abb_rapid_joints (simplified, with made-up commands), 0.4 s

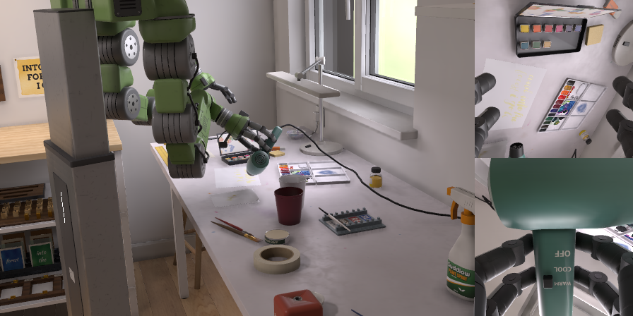R joints -54 2 26 88 67 138 70, 480 -5 154, 63 -54 -56, 27 82 -50, 29, tips 18 -22 146, 18 23 146, -18 23 146, -18 -22 146. L joints 37 -3 62 70 149 151 -89, 517 381 208, 43 -27 -86, 89 -3 45, 109, tips 19 63 147, 18 -62 147, -18 -63 146, -18 63 147. Torso joints 652. Base. Camera -527 -1574 649, 48 84 -27, 86 -51 -5
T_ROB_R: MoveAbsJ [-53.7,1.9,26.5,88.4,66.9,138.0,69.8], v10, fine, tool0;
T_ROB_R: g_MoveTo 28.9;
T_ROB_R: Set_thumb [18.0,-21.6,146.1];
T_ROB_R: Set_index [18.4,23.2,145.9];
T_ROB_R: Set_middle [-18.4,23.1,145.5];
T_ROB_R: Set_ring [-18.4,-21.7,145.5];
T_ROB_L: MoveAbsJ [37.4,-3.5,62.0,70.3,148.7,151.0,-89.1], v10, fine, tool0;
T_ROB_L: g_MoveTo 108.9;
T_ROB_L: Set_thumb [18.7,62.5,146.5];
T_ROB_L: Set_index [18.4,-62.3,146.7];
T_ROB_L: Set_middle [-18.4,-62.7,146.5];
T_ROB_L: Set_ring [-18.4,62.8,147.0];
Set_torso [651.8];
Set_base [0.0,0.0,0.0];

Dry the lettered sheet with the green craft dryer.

T_ROB_R: MoveAbsJ [-53.7,1.0,26.8,89.2,66.7,138.2,69.3], v20, fine, tool0;
T_ROB_R: g_MoveTo 14.2;
T_ROB_R: Set_thumb [17.9,10.4,130.1];
T_ROB_R: Set_index [19.4,-23.7,116.9];
T_ROB_R: Set_middle [-17.4,-24.0,115.5];
T_ROB_R: Set_ring [-17.4,23.2,117.5];
T_ROB_L: g_MoveTo 109.0;
T_ROB_L: Set_thumb [18.6,62.7,146.5];
T_ROB_L: Set_index [18.4,-62.7,146.7];
T_ROB_L: Set_middle [-18.4,-62.6,146.2];
T_ROB_L: Set_ring [-18.4,63.1,146.9];
Set_base [-0.2,-0.2,0.0];
